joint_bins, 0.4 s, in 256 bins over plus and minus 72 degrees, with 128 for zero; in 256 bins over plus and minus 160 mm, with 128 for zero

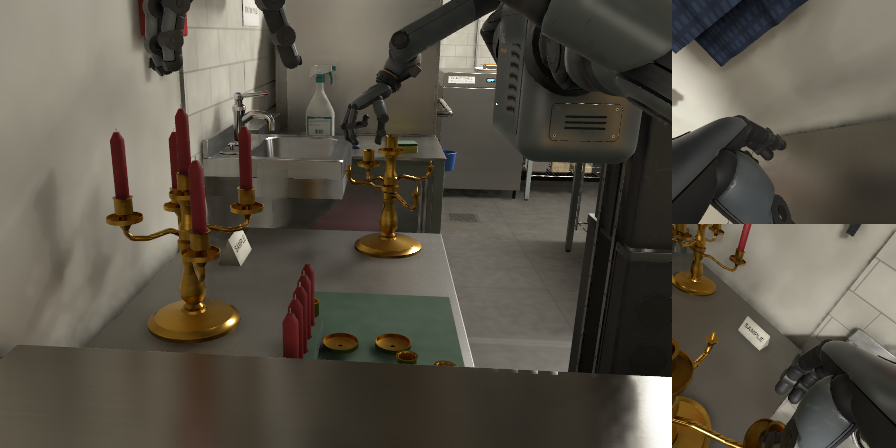R joints 57 136 -84 132 134 -27 -30, 370 -441 1038, -4 13 -99, 96 28 0, 41, tips 16 18 124, 26 75 125, 6 76 124, -13 40 66. L joints -6 85 36 121 68 -99 54, 460 490 1262, 0 0 -100, -82 -58 0, 96, tips 17 13 122, 29 -106 123, 6 -107 125, -18 -107 121. Torso joints 726. Base. Camera 321 1035 1280, 8 -95 -30, -100 -8 1

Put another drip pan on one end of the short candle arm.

132 115 139 132 122 118 127 179 128 121 128 129 135 128 128 135 128 128 128 128 128 128 128 128 128 128 128 255 128 128 128 128 128 128 128 128 128 128 128 128 128 128 128 128
